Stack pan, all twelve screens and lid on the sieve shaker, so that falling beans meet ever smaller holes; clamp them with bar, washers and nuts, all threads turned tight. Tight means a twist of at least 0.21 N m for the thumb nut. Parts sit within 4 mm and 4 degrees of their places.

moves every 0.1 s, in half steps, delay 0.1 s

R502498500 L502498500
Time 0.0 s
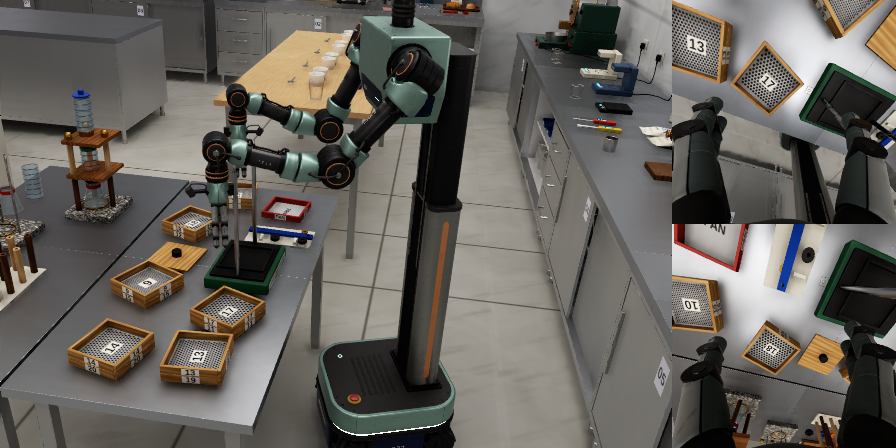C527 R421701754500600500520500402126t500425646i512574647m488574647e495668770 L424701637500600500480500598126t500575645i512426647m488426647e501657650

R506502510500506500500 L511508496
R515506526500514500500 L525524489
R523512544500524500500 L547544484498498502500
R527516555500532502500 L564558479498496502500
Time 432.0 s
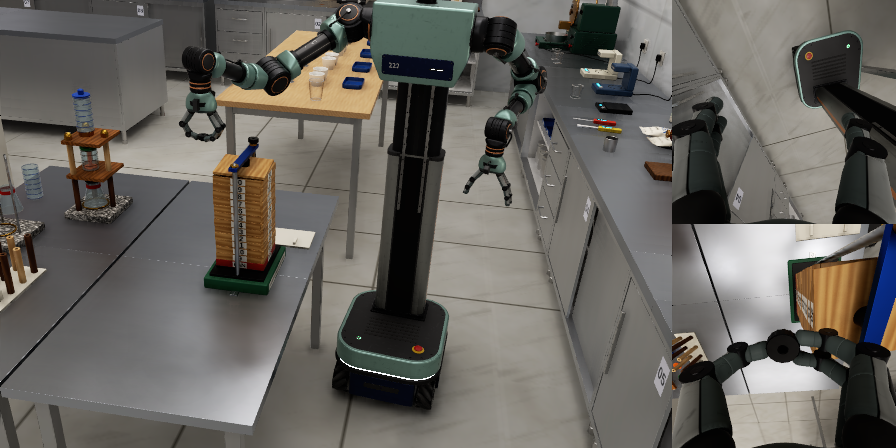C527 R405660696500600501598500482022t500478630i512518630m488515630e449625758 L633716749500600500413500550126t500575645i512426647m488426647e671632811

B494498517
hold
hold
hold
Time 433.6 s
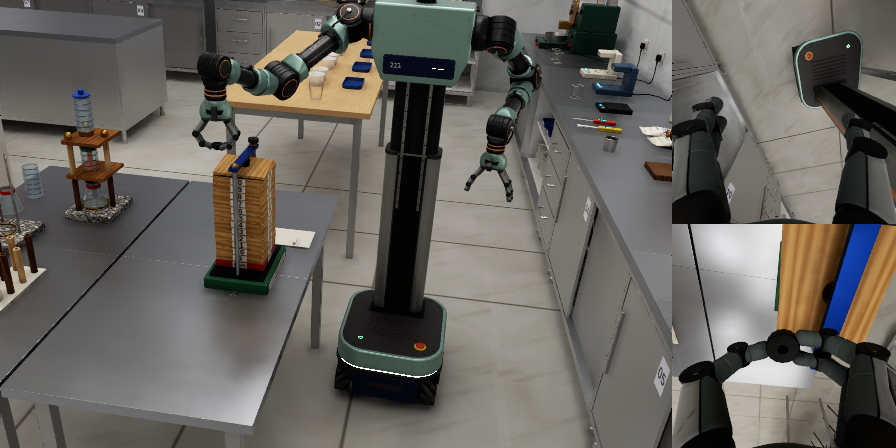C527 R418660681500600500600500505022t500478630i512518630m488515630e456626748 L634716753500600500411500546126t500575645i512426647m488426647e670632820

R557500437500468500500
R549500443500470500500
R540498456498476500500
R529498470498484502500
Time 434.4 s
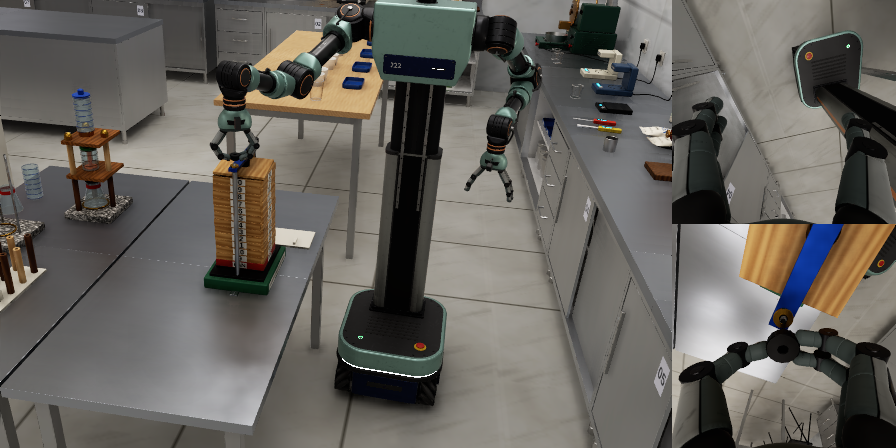C527 R432661665500600500594500533022t500478630i512518630m488515630e468621733 L635716753500600500411500546126t500575645i512426647m488426647e670632820

hold
hold
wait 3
R499504514
R495510523
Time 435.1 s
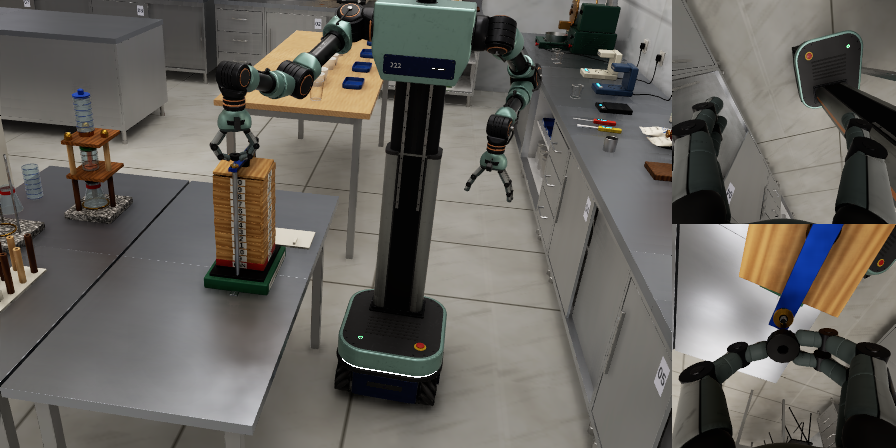C527 R432661665500600500595500533022t500478630i512518630m488515630e468621733 L635716753500600500411500546126t500575645i512426647m488426647e670632820

R494514525
R496512520
Ri500492495m500497499
hold
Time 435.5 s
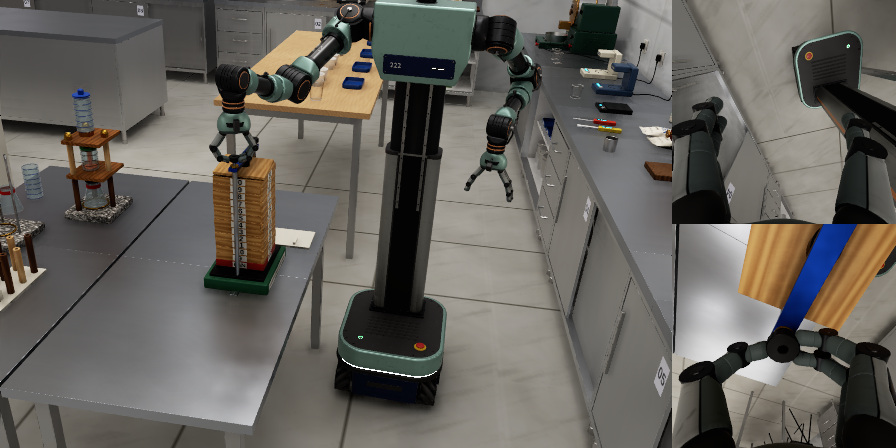C527 R431664669500600500595500533022t500478630i512518630m488515630e466625737 L634716753500600500411500546126t500575645i512426647m488426647e670632820

R502498500
hold
hold
R502502502
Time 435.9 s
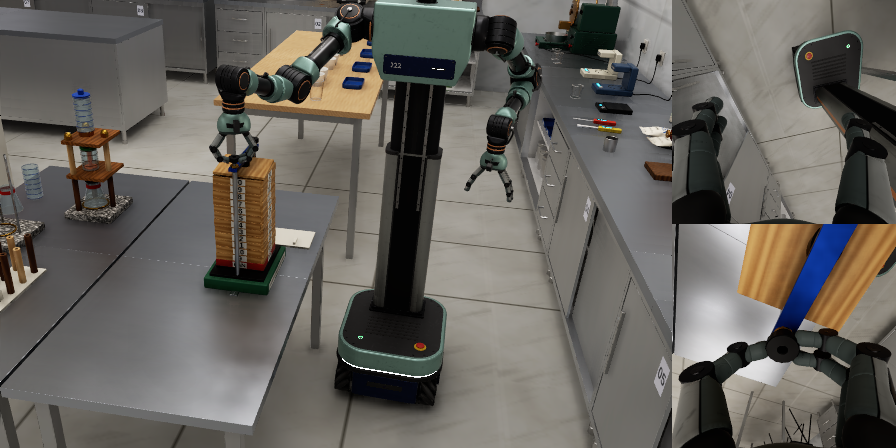C527 R431665669500600500595500533022t500478630i512518629m488515630e466626738 L635716753500600500411500546126t500575645i512426647m488426647e670632820

R502506502
R502510502
R502512502
R501510504
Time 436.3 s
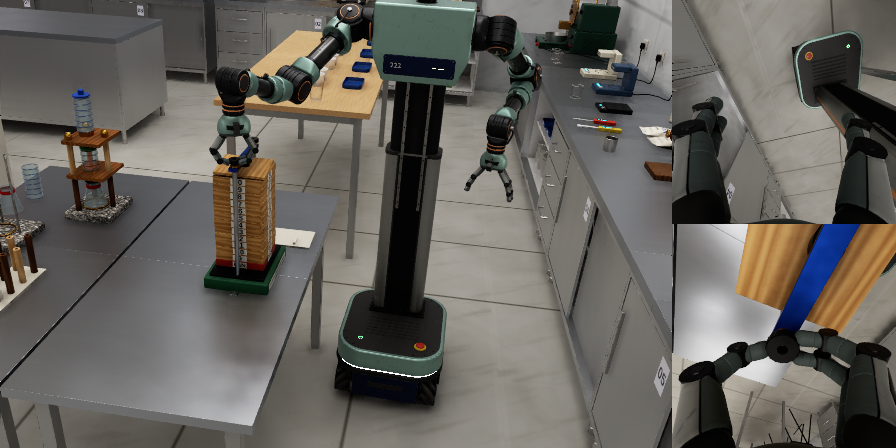C527 R431666669500600500595500533022t500478630i512518629m488515630e466626738 L635716753500600500411500546126t500575645i512426647m488426647e670632820

R501512504
R501514504
R500498502500500500500i500493498
hold
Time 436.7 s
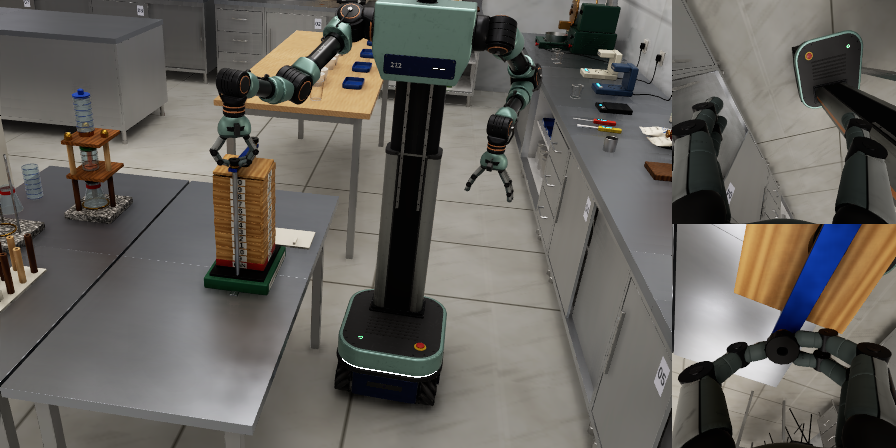C527 R431667669499600499595501533021t500478629i512517629m488515629e466626738 L635716754500600500411500546126t500575645i512426647m488426647e670632820

hold
hold
hold
hold
R499500504502550498500
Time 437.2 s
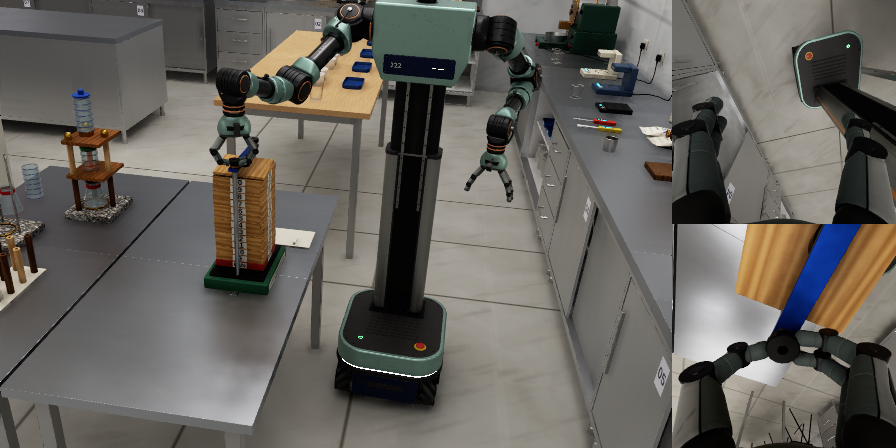C527 R431667669499600500595501533021t500478629i512518630m488515630e466626738 L635716753500600500411500546126t500575645i512426647m488426647e670632820

R499500504502598498500t500509496i500490496m500495498
R499500504500620498500t500510496m500494498
R501500504500618500500
R501500504500618500500
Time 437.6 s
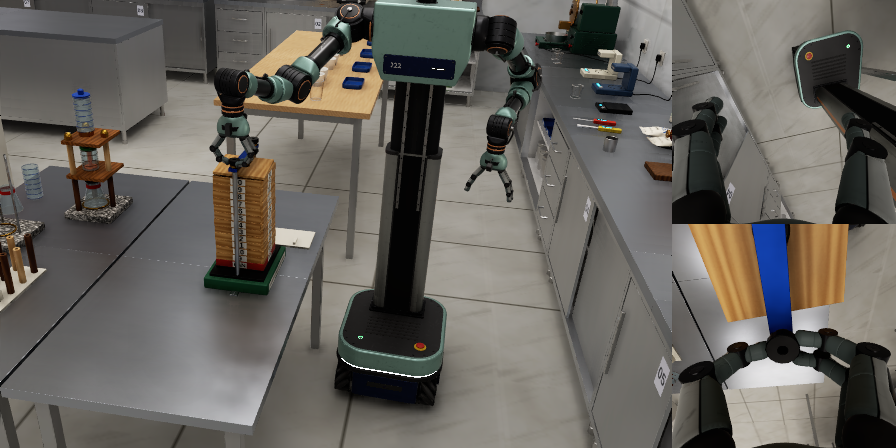C527 R430667669500600500595500468021t500478629i512518630m488515630e466625737 L635716753500600500411500546126t500575645i512426647m488426647e670632820

R501500504500616500500
R503500505500616500500
R503500505500616500500
R503500505500618500500
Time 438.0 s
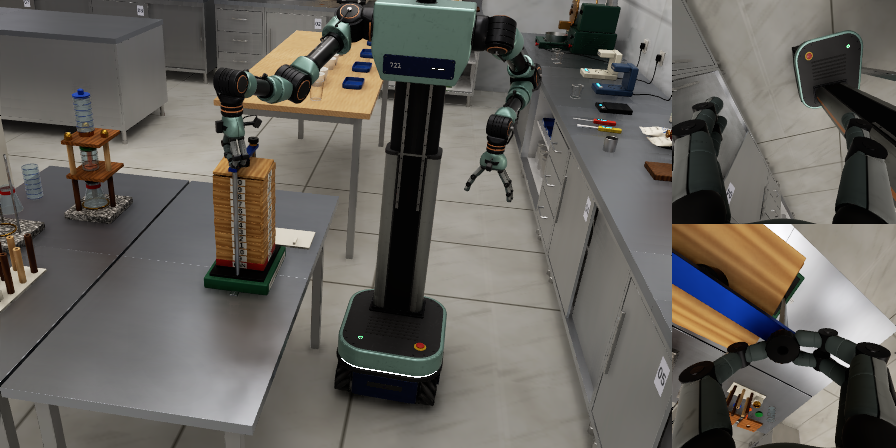C527 R430667669500600500539500408021t500478629i512518630m488515630e466625737 L634716753500600500411500546126t500575645i512426647m488426647e670632820

R505500505500618500500
R505500503502618500500
R505500503502618500500
R505500503500620500500
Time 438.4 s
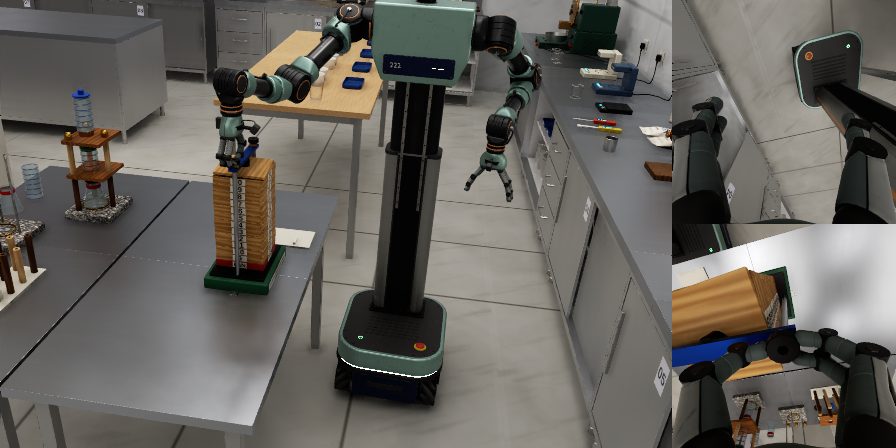C527 R430667669501600501458501409021t500478629i512518630m488515630e466625738 L634716754500600500411500546126t500575645i512426647m488426647e670632820

R506500501500618500500
R506500501500616500500
R506500499500618502500
R506500499502606502500
